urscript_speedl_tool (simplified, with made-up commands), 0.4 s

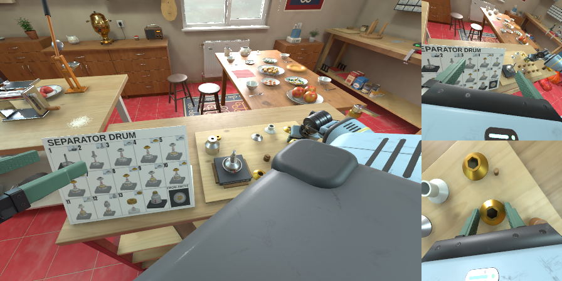R 424 556 574, 10 90 43, 97 0 -24, 55. L -261 209 162, 32 38 87, 95 -12 -29, 110. Base. Head -38 44. Camera 585, 0 69 72, 100 0 0

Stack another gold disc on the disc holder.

right: speedl(in_tool([0.014, -0.048, -0.119, 0.07, 0.01, -0.12]), a=5)
right: rq_move(151)
left: speedl(in_tool([0.000, 0.000, 0.000, 0.00, 0.00, 0.00]), a=5)
left: rq_move(0)
set_base([0.000, 0.000, 0.000])
set_head([0.00, 0.00])
